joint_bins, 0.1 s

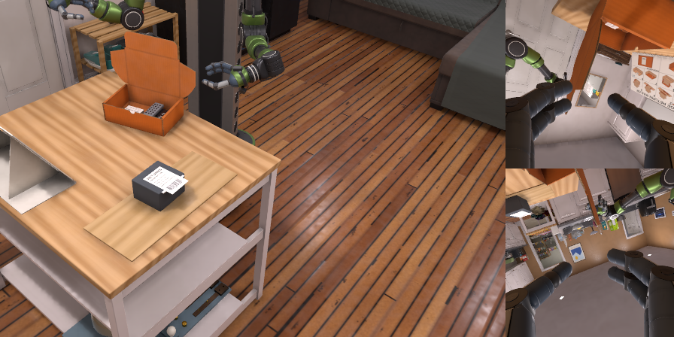R joints 47 10 118 75 -97 -138, 458 -312 342, 18 97 -16, -95 22 24, 40, tips 0 -29 145, 12 28 147, -12 28 147. L joints 26 1 103 70 -80 -157, 502 172 197, 1 -99 -17, 97 5 -24, 40, tips 0 29 145, 12 -28 146, -12 -28 146. Torso joints 620. Base. Camera 1998 660 1051, -76 -15 -63, -24 97 6

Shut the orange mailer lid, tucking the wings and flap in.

128 128 128 128 128 128 80 128 128 128 128 128 128 128 128 128 128 128 128 128 128 128 81 128 128 128 128 128 128 128 128 128 128 128 128 128
